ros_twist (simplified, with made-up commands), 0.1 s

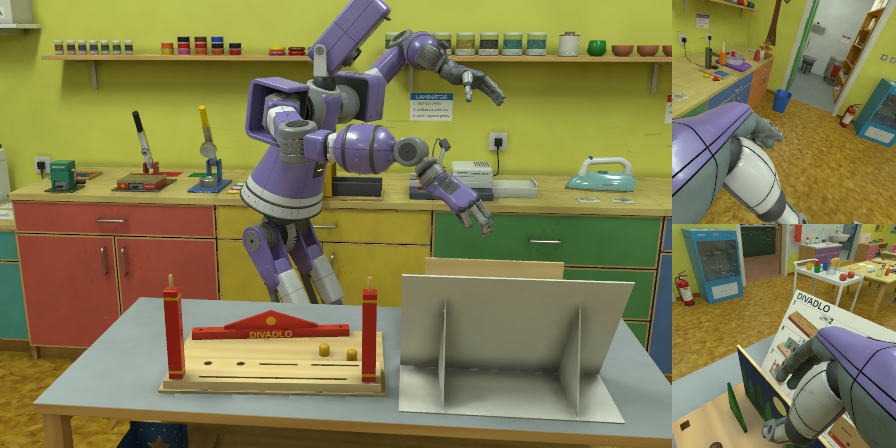R 703 -324 286, 24 44 -87, 88 -48 0, 45, tips 15 17 125, 24 77 126, 6 77 126, -10 40 66. L 474 245 514, 64 -40 -65, -53 -85 -1, 96, tips 15 12 123, 21 -106 124, 4 -106 125, -13 -107 122. Base. Camera 1283 -1735 704, -54 80 -27, 83 56 0

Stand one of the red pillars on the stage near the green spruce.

right_twist: {linear: {x: 0.000, y: 0.000, z: 0.000}, angular: {x: 0.00, y: 0.00, z: 0.00}}
right_gripper: {position: 0.045}
right_thumb: {thumb_x: 0.000, thumb_y: 0.000, thumb_z: 0.000}
right_index: {index_x: 0.000, index_y: 0.000, index_z: 0.000}
right_middle: {middle_x: 0.000, middle_y: 0.000, middle_z: 0.000}
right_ring: {ring_x: 0.000, ring_y: 0.000, ring_z: 0.000}
left_twist: {linear: {x: 0.000, y: 0.000, z: 0.000}, angular: {x: 0.00, y: 0.00, z: 0.00}}
left_gripper: {position: 0.096}
left_thumb: {thumb_x: 0.000, thumb_y: 0.000, thumb_z: 0.000}
left_index: {index_x: 0.000, index_y: 0.000, index_z: 0.000}
left_middle: {middle_x: 0.000, middle_y: 0.000, middle_z: 0.000}
left_ring: {ring_x: 0.000, ring_y: 0.000, ring_z: 0.000}
cmd_vel: {linear: {x: 0.132, y: 0.007}, angular: {z: -0.42}}
